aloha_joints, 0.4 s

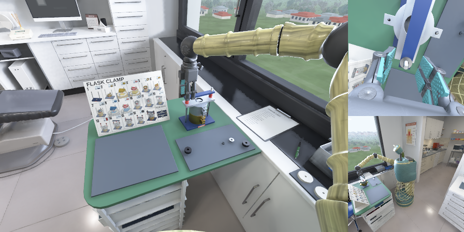R joints 118 32 59 89 -65 -76 -58, 826 -142 217, 0 0 -100, -96 -27 0, 55. Torso joints 543. Base. Head -5 40. Camera 135 -8 656, 76 -7 -64, -9 -100 0
[2.063, 0.550, 1.028, 1.548, -1.140, -1.332, -1.014, 0.49, 0.543, 0.000, 0.000, 0.000, -0.091, 0.700]

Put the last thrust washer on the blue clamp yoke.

[2.095, 0.572, 1.049, 1.556, -1.126, -1.376, -1.021, 0.49, 0.543, 0.000, 0.000, 0.000, -0.093, 0.700]
